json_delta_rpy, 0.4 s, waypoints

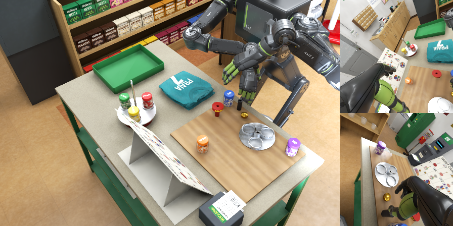R 297 174 926, 7 -5 -100, 65 76 1, 22, tips 15 21 124, 16 72 125, 7 43 75, -10 40 66, -22 39 60. L 466 267 1203, -1 1 -100, -77 64 1, 96, tips 15 12 123, 21 -106 124, 4 -106 125, -13 -107 122, -28 -104 102. Base. Camera 1150 849 1955, -37 -58 -73, -81 58 -6

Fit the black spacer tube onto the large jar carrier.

{"right": {"position": {"x": -0.5, "y": 2.7, "z": -0.5}, "rotation": {"roll": -0.2, "pitch": 0.0, "yaw": 0.0}, "thumb": {"thumb_x": 0.1, "thumb_y": 0.1, "thumb_z": 0.0}, "index": {"index_x": 0.0, "index_y": 0.8, "index_z": -0.3}, "middle": {"middle_x": 0.0, "middle_y": 0.0, "middle_z": 0.2}, "ring": {"ring_x": 0.0, "ring_y": 0.0, "ring_z": 0.2}, "little": {"little_x": 0.2, "little_y": 0.0, "little_z": 0.1}}, "left": {"position": {"x": -0.1, "y": 3.6, "z": -0.8}, "rotation": {"roll": -0.3, "pitch": 0.0, "yaw": 0.1}}, "base": {"forward": -4.0, "left": -22.1, "turn_left": -3.5}}
